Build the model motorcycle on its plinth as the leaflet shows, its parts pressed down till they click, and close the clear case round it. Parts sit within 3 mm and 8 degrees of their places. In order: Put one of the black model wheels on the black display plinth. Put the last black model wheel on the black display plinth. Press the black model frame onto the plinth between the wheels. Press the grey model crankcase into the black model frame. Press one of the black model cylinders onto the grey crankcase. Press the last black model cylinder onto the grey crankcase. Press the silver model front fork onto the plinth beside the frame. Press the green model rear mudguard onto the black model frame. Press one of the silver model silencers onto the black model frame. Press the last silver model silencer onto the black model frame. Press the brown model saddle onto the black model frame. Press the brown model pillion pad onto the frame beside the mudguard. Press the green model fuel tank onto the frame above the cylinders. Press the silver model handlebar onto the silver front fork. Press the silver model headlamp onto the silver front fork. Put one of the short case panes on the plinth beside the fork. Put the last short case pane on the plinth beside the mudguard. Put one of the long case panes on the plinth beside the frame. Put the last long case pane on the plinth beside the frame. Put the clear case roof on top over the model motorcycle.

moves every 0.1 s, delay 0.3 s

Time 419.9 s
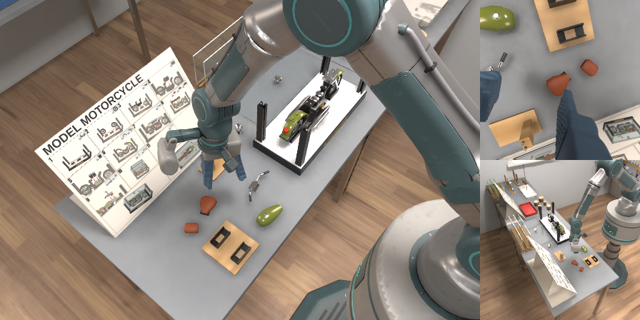C556 R473712369489599488406486468068e525570346

R501514500
hold
hold
hold
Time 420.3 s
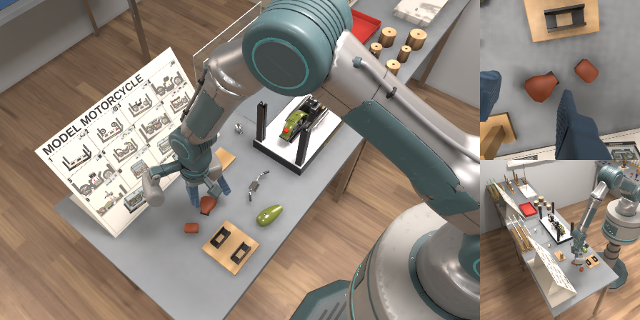C556 R466726365492600496410491458068e515580344

hold
hold
R502499500
R503499501
hold
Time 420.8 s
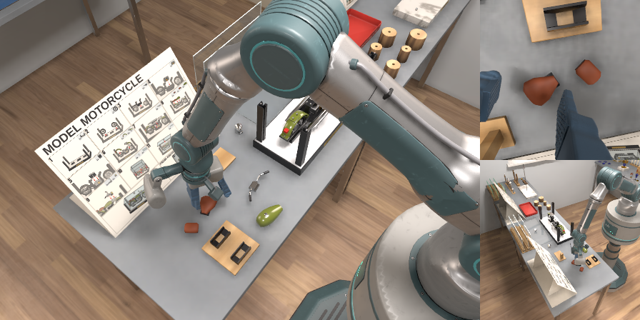C556 R466727366491600496409490459068e514581344

hold
hold
R498508499
R496518499
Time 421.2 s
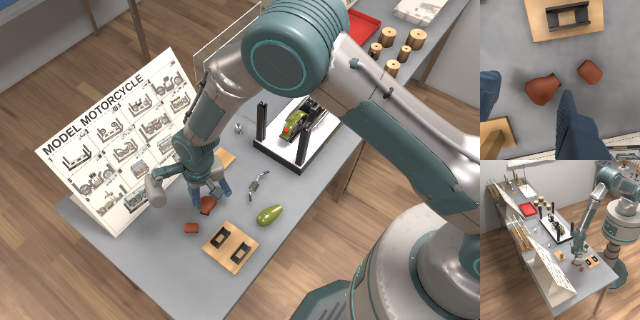C556 R467727366491600496409490459068e515581344

R496522499
R498520499
R501513500
R503506501
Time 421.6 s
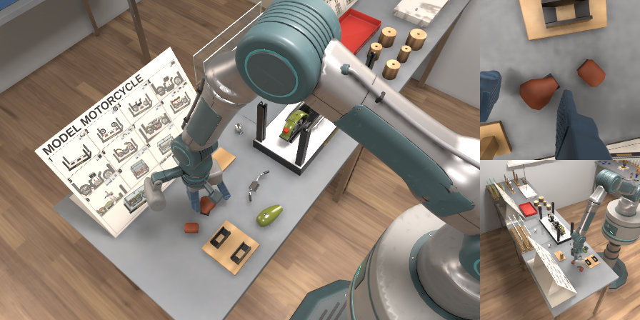C556 R465732366492600496409491459068e513585345

R503501501
hold
hold
R501499500500500500473
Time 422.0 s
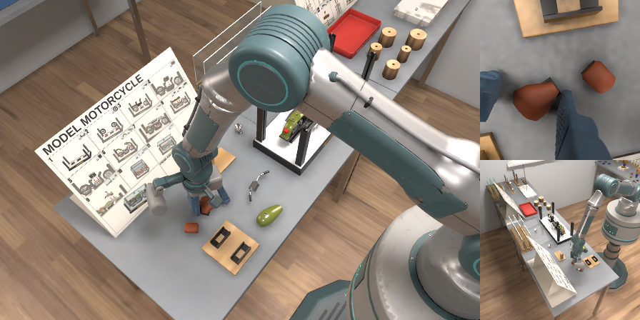C556 R465737366491600496409490459068e511590346

hold
hold
hold
hold
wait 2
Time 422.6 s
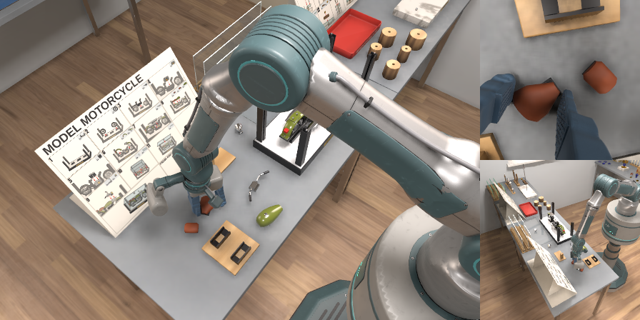C556 R465738366491600496409491459052e511590346

hold
R502485500
R503470501500498500500
R508455505500493500500
R515449511500486500500
R525453520500477500500
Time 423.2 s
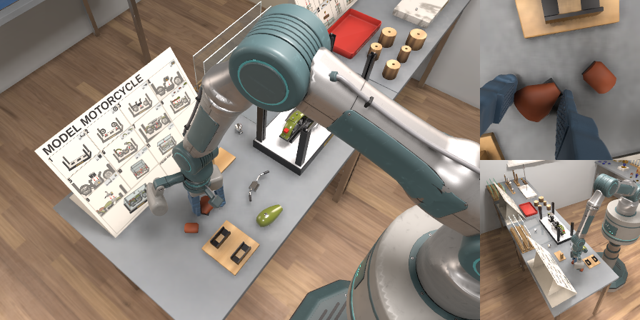C556 R465736366491600496409490459052e511588346

R534463527499468499500
R539466531499463499500
R540464533500462499500
R541461531500463499500
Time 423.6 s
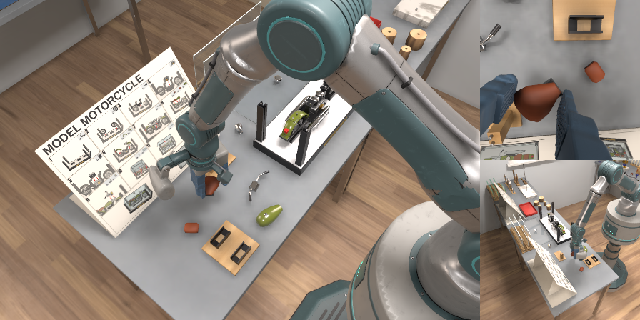C556 R471716371491600495420490441052e521573346

R540460530500463499500
R539461531500462499500
R540463533500461498500
R542469535500460498500
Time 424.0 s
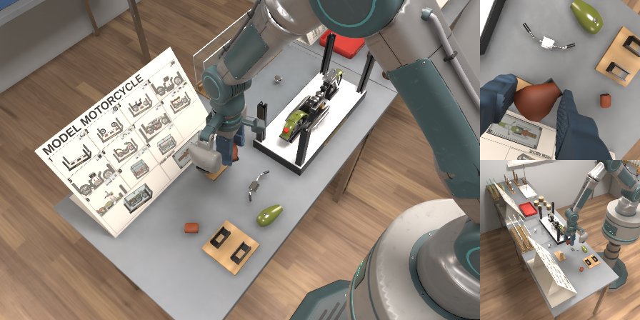C556 R488701384495600491463490408052e535563351

R544475535500459499500
R545483535500458499500
R544490536501458499500
R544499536501458499500
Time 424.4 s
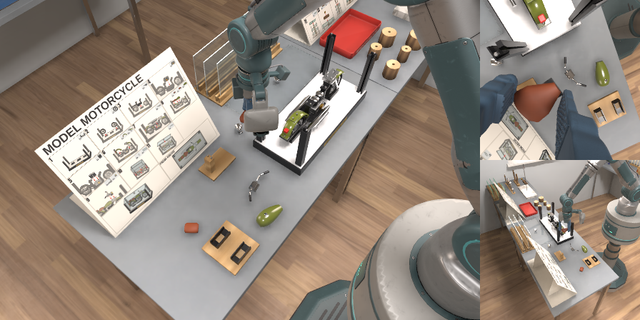C556 R505686398501600491519491402052e548555353

R544506536501458500500
R544513536501458500500
R543518535501459500500
R537526530501464499500
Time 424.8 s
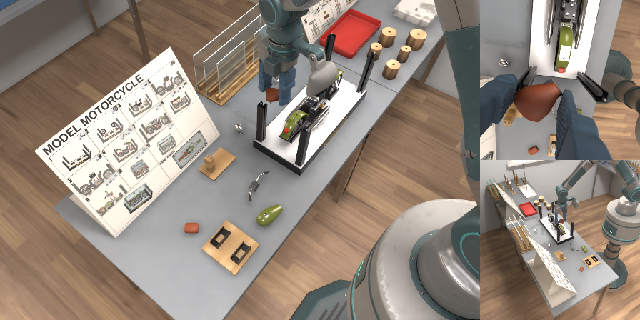C556 R524682414506600494573491432052e557554358

R529532523501471499500
R517532513501483500500
R507527505502493500500
R502516500
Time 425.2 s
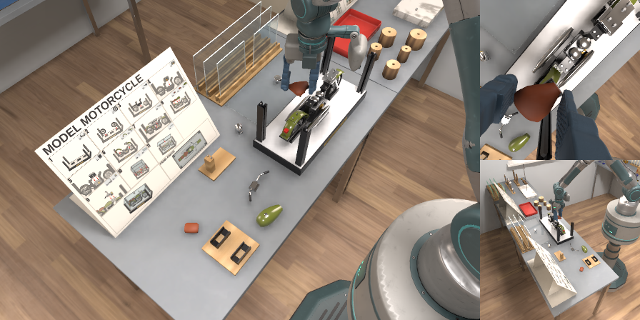C556 R542690428508600498598491484052e563559367

hold
hold
hold
hold
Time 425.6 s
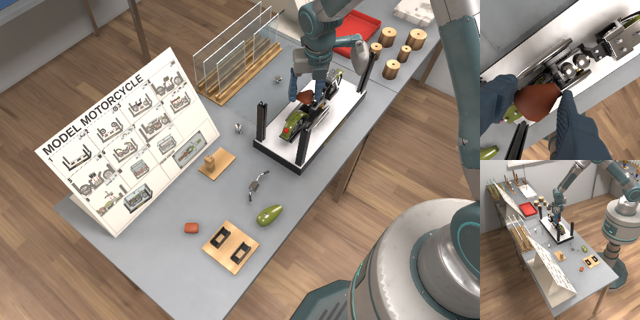C556 R546701432509600501600491499052e563566373

hold
R499499498
hold
R499499498
hold
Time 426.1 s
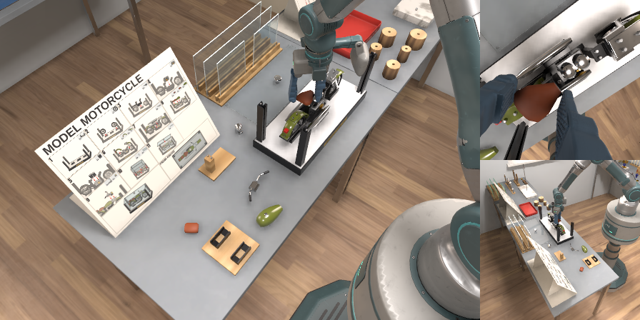C556 R546701432509600501600491499052e563566373

hold
R501504495499499500500
R502510493499498500500
R502513494
R501510497
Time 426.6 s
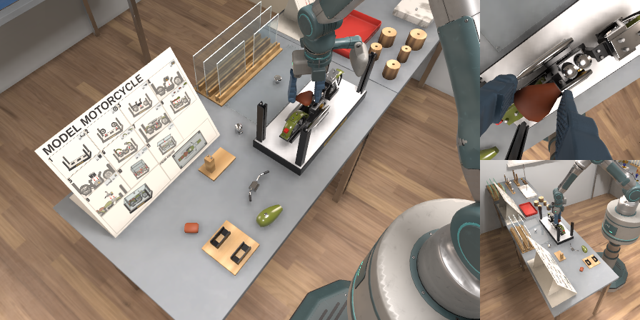C556 R546701432509600501600491499052e563566373

R500505498
R500501499
hold
hold
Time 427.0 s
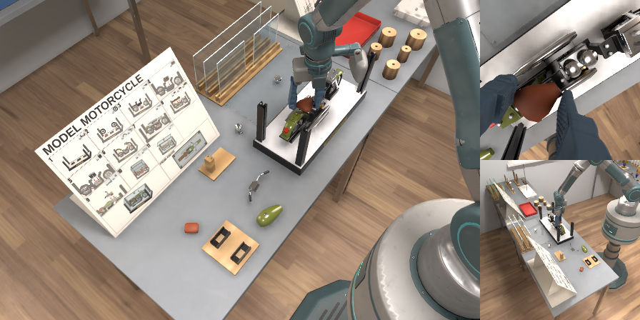C556 R546706431509600500600491501052e562568375

R500502498
R500505498
hold
hold
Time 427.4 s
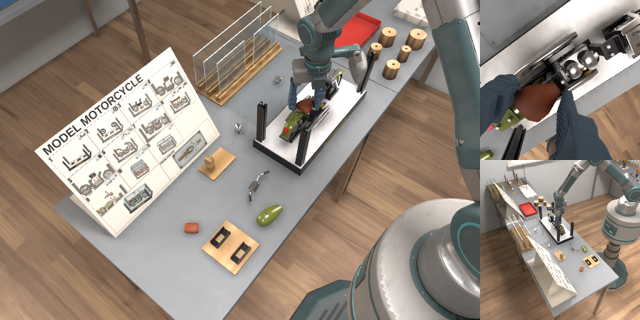C556 R546707431509600500600491501052e562569375

R500501498
R500499498
R500498498
hold
R500497498
hold
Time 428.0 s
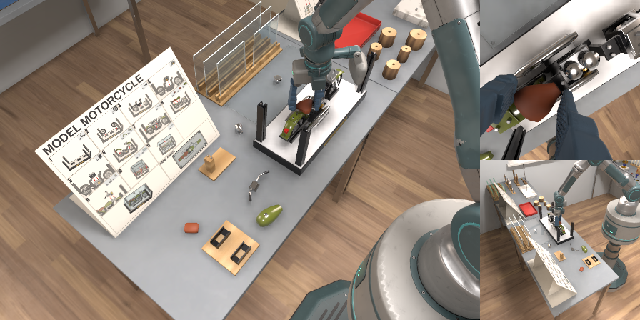C556 R546708431509600500600491501052e562569376

hold
hold
R500498498500500500514
R500499498500500500507
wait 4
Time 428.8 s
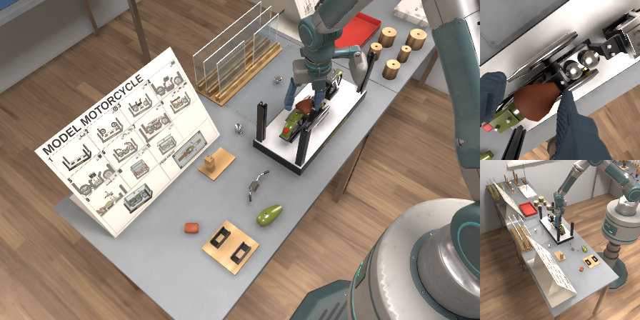C556 R547708431509600500600491501066e562569376

R500498499
R502499499
R503497499
R503489499
R501479498
R496468495501502500500
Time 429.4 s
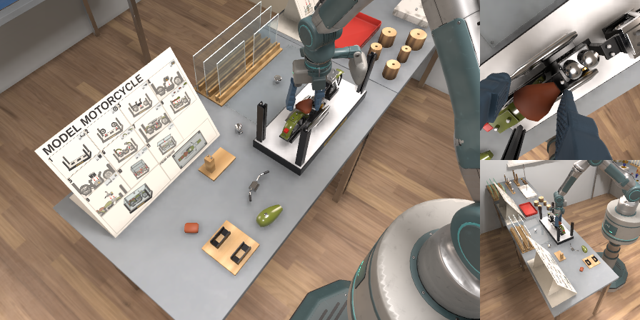C556 R547708431509600500600491501059e563569376

R490461490500505500483
R481463480500510500500
R472470472500515499500
R464477465500519499500
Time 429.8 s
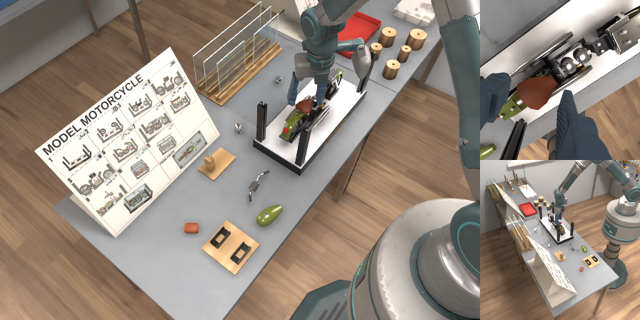C556 R547700430509600501600491500059e564564372

R460483461499522500500
R458491458499523500500
R457498458499523500500
R457506458499523500500
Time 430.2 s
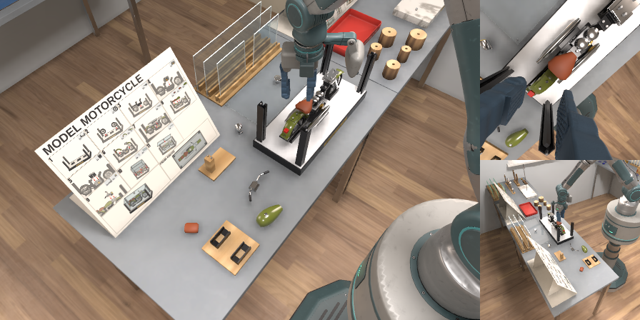C556 R535687419509600499597491479042e560555361

R458512459499522500500
R459519459499522501500
R460523460500522501500
R461525461500521501500
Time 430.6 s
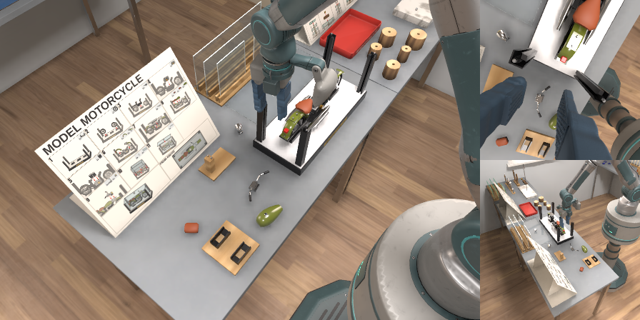C556 R517686402509600496585490447042e552553353

R461526462499520501500
R461527462499521501500
R461527462500521501500
R461526462500521501500
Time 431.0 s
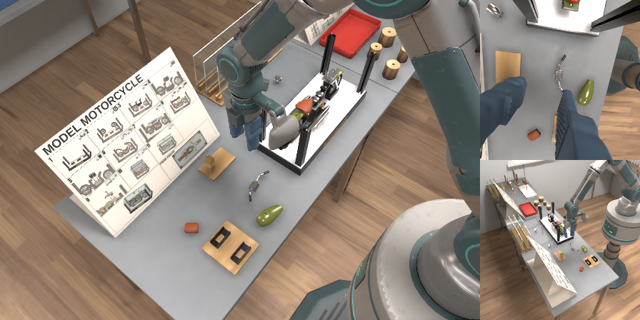C556 R500695385507600493563491423042e540558349

R461526462499521501500
R460526463499521501500
R461525463500521501500
R465525467500519501500
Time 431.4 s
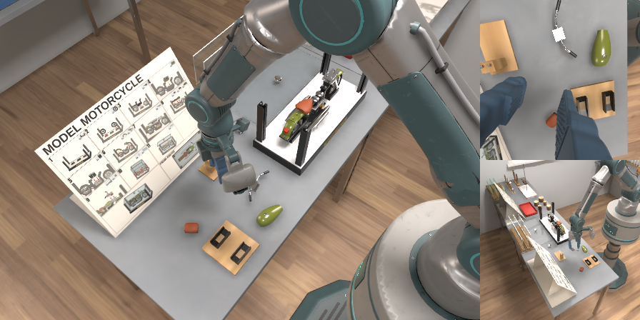C556 R483707369505600491537490407042e526566344

R471525472500515501500
R482525483499509502500
R493523493499504502500
R499515499
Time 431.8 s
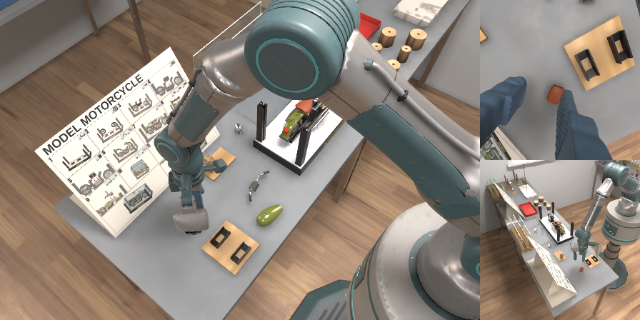C556 R466718354502600490507490401042e514576337

R501505500500501501500
R501499500
hold
hold
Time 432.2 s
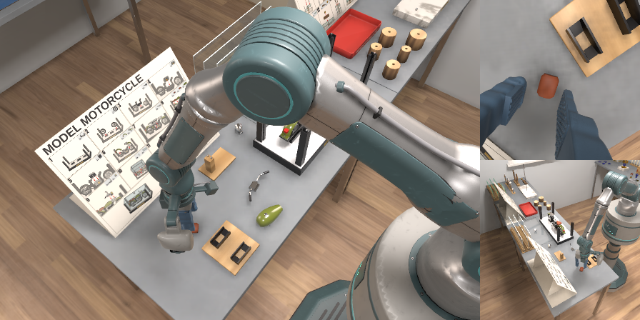C556 R461727349500599489499489401042e509584336

hold
R502499501
R502499502
hold
hold
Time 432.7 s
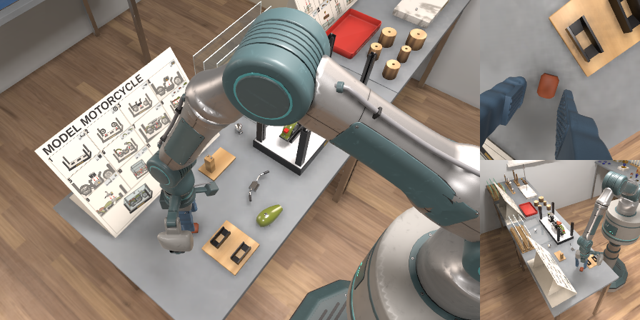C556 R461727349500599490498490401042e509584335

hold
R502508498500499500500
R502518496500498500500
R502522496
R501519498
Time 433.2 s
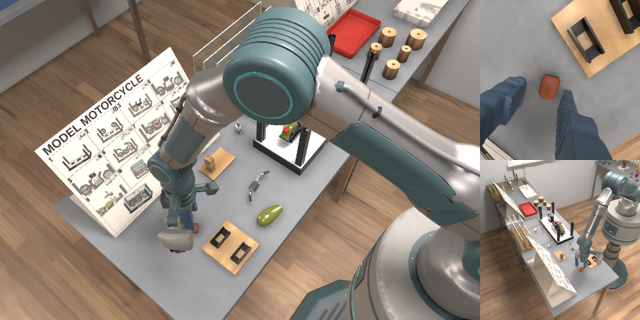C556 R461727349500599490498490401042e509584336

R501512501
R502506502
R501501502
hold
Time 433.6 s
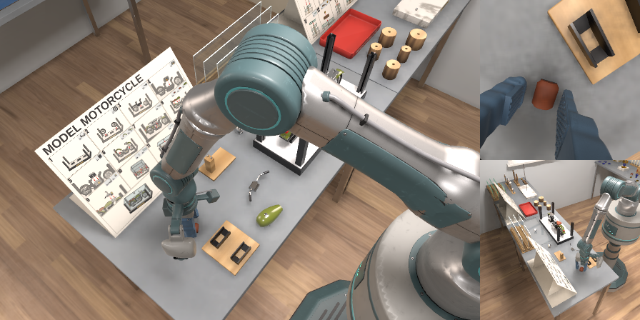C556 R461736348500599489500489401042e506590336

R502499501500500500474
hold
hold
R501499500
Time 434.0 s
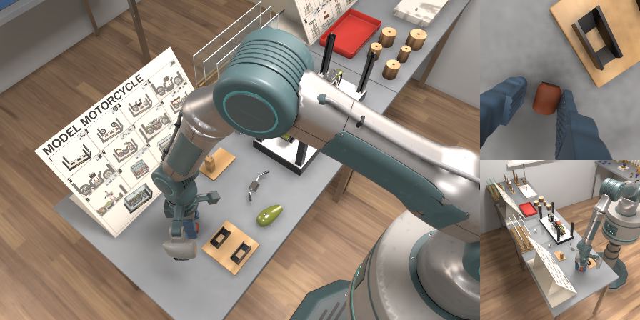C556 R461738349500599490500490401041e505592337

hold
hold
R501486500
R501470500
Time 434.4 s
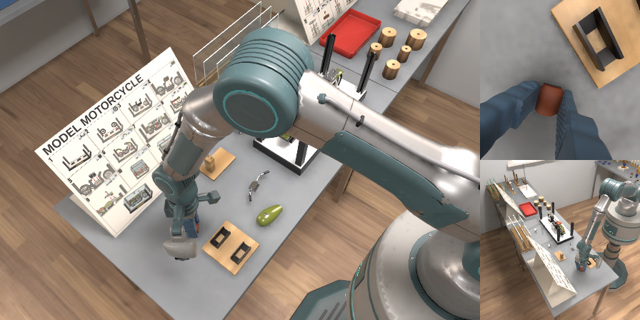C556 R461738349500599490500490401026e505592337

R501453500
R501444500
R500438500
R500437500
